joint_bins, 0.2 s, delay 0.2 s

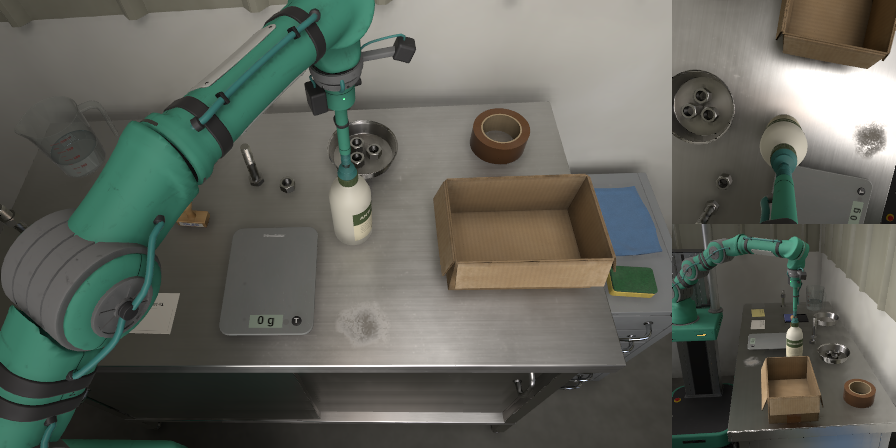R joints -56 48 2 40 -35 109 1, 453 589 187, 0 0 -100, 35 -94 0, 40. Torso joints 573. Camera 499 89 829, -8 53 -85, 100 2 -8

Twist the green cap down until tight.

128 126 134 130 132 121 169 0 128
